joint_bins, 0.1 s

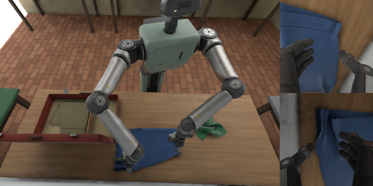R joints 94 38 -122 78 -69 -1 -44, 585 -369 105, 1 -21 -98, -100 7 -2, 54, tips 0 -37 145, 23 35 146, 0 35 147, -23 35 146. L joints 90 2 -111 77 -67 -2 -17, 556 -41 121, 12 -2 -99, 99 -6 12, 54, tips 0 36 145, 23 -35 146, 0 -35 147, -23 -35 146. Torso joints 824. Base. Camera 681 -316 1100, -50 12 -86, 23 97 1

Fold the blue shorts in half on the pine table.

129 128 128 130 130 128 118 113 128 128 128 128 128 128 128 128 128 128 128 128 126 126 131 129 125 126 143 112 128 128 128 128 128 128 128 128 128 128 128 128 128 128 128 128
